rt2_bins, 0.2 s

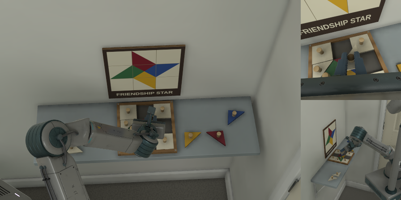R 579 219 72, 66 38 -64, 50 -87 0, 14. Camera -99 -293 1641, 40 31 -86, 61 -79 0

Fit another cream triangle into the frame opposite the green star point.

0 141 102 119 127 128 132 239
